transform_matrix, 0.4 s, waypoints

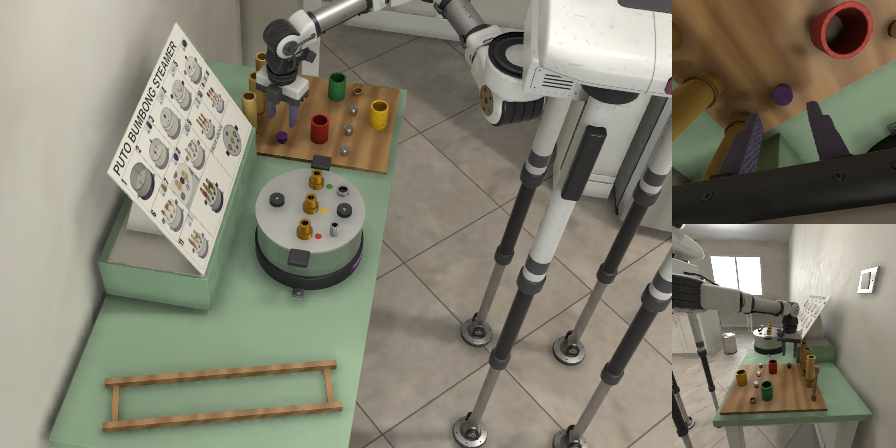R 720 -107 96, 0 0 -100, -94 35 0, 45. Base. Camera 437 1314 1481, 6 -63 -77, -99 -16 5
matrix: -0.351 -0.937 -0.001 0.720 -0.937 0.351 0.003 -0.107 -0.002 0.002 -1.000 0.096; gripper: 0.045
base: 0.000 0.000 0.000

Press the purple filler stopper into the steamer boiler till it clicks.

matrix: -0.487 -0.874 -0.001 0.720 -0.874 0.487 0.003 -0.108 -0.002 0.002 -1.000 0.084
